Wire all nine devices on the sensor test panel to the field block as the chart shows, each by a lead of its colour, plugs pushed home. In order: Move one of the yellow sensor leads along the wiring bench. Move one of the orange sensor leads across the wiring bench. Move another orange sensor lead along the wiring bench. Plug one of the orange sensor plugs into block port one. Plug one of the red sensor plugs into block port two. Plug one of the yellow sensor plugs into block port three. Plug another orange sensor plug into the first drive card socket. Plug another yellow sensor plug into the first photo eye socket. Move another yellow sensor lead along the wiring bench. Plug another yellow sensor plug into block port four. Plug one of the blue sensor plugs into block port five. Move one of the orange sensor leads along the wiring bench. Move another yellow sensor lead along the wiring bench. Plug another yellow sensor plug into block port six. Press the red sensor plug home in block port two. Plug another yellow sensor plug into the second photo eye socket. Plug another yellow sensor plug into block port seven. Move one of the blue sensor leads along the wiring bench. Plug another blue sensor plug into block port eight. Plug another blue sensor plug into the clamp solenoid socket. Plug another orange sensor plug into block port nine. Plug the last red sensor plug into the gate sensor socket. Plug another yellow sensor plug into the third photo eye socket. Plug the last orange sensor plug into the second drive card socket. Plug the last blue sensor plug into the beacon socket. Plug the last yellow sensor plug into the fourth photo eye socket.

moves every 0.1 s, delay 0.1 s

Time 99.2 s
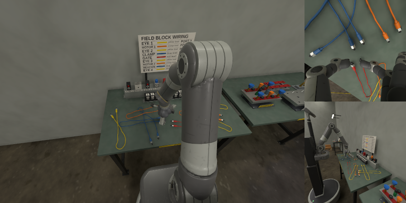C547 R519687383512598513537483591024t500475658i530622659m500523660r470624657e528540318 E492547

R444500522499478501500
R443500523499478501500e491515520
R443500523500478501500e491517521
R444500523500478501500
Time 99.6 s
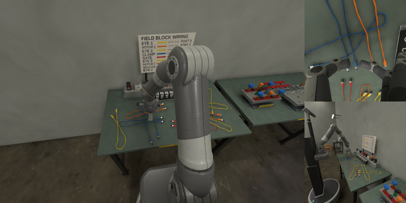C547 R494687393506599514504485599024t500475658i530622659m500523660r470624657e523547327 E492547

R444499523499478500500
R445498523499478500500
R447498522500479501500
R452498519500481501500
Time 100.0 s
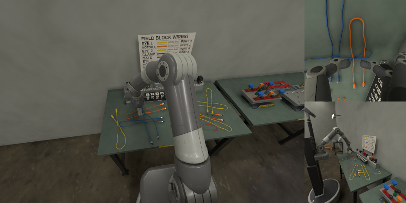C547 R469687404501599514470487594024t500475658i530622659m500523660r470624657e516557336 E492547

R464498514500486500500
R478499509500492500500
R490499504501496501500
R498499501501499501500
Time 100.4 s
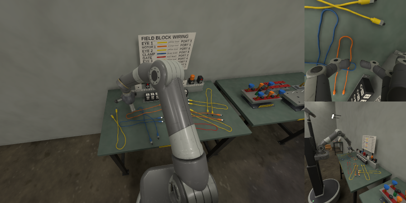C547 R456686409499599513453489588024t500475658i530622659m500523660r470624657e512563340 E492547

hold
hold
R500505499500502500500t500501499i500502498m500499499
R499512497500505500500t500503498i500501499m500496498r500498502
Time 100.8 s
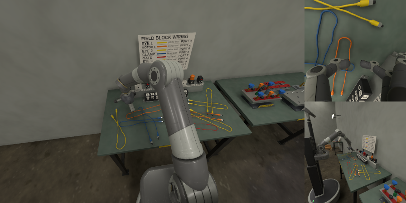C547 R455686409499599513453488587024t500475658i530622659m500523660r470624657e511563340 E492547

R497521495500508500500t500502500i500503497m500498500r500501500
R496527493500511500500t500503499i500502498m500496499r500498502
R497527494500511500500t500505498i500499501m500492497r500493506
R497523495500508500500t500500501i500505496m500501501r500501500
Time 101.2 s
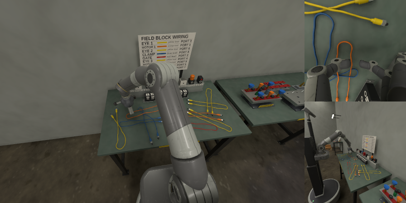C547 R453696407501599513465488593018t500477657i530620661m500519659r470624658e506568341 E492547

R499518497501505500500t500499501i500505496
R500512498
R500508499500501500500
R500504500
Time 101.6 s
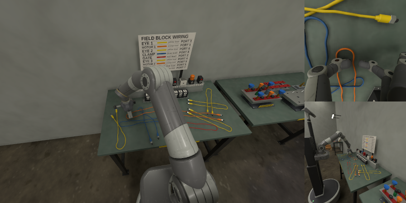C547 R453704406502599513472488595019t500478658i530624658m500520660r470624657e504571342 E492547

R500502500
hold
Rt500505500m500496500
Rt500506500m500495500
Rm500495500
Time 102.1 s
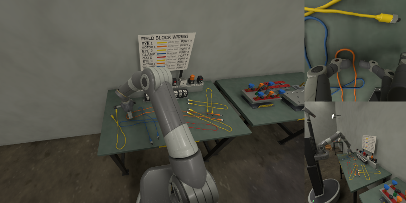C547 R453704406502599513472488595019t500478658i530625657m500520660r470625657e503571343 E492547

Rm500495500
Rt500504500m500495500
Rm500495500
Rt500504500m500495500
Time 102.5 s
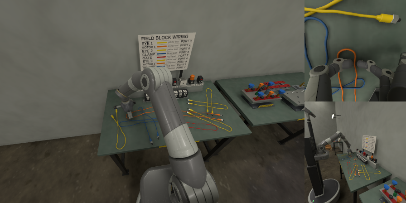C547 R453704406502599513472488595008t500482658i530625657m500514660r470625657e503571343 E492547

Rt500505500m500495500
Rm500495500
Rt500505500m500495500
Rt500505500m500495500
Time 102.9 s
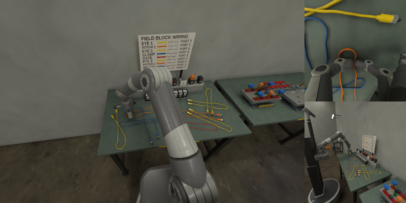C547 R453704406502599513472488595000t500486658i530625657m500507661r470625657e503571343 E492547

Rt500502499
Rt500506496i500498502m500490494r500497503
Rt500512492i500494505m500481487r500494505
Rt500517489i500493506m500476481r500493506
